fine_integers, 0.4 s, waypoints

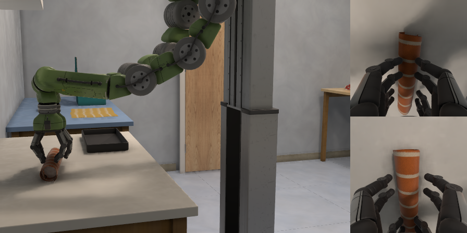R 589 -76 44, 0 0 -100, -100 8 0, 68, tips 18 -42 147, 18 42 147, -18 42 146, -18 -41 147. L 599 38 60, 0 0 -100, 100 -2 0, 25, tips 19 21 147, 18 -21 147, -18 -21 147, -18 21 147. Base. Camera 545 1453 407, -25 -96 -15, -97 25 0
58873,-7565,4384,21233,-23073,7,6782,1847,-4226,14703,1842,4157,14666,-1842,4153,14649,-1842,-4135,14671,59941,3835,6036,22372,22020,-41,2531,1852,2059,14678,1842,-2071,14665,-1842,-2079,14705,-1842,2135,14655,0,0,0

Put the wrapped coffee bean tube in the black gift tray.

59003,-5743,2614,21251,-23085,13,6802,1847,-4165,14701,1842,4120,14664,-1842,4105,14642,-1842,-4122,14669,59423,6753,10024,22266,22128,-34,2520,1846,2083,14655,1842,-2056,14668,-1842,-2058,14640,-1842,2098,14631,5,-63,1
